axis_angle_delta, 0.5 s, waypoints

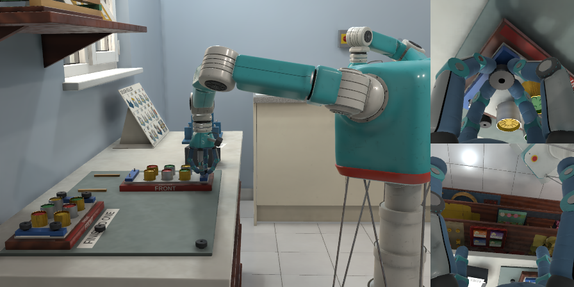R 281 -267 257, 0 0 -100, 0 100 0, 126, tips 0 -73 123, 72 0 123, 0 72 123, -72 0 123. L 527 280 66, 1 0 -100, -52 85 -1, 21, tips 0 17 122, 18 0 122, 0 -17 122, -17 0 122. Base. Camera -506 1372 457, 65 -73 -20, -75 -66 -2

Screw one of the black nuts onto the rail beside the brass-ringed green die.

right position: 0.0 0.0 0.0
left position: -0.1 0.0 -0.3; rotation: 0.02 0.03 -1.00 2.7; gripper: 0.6; thumb: 0.0 -1.4 -0.7; index: -1.8 0.0 -1.0; middle: 0.0 2.1 -1.2; ring: 1.9 0.0 -1.0
base: 0.0 0.0 0.0
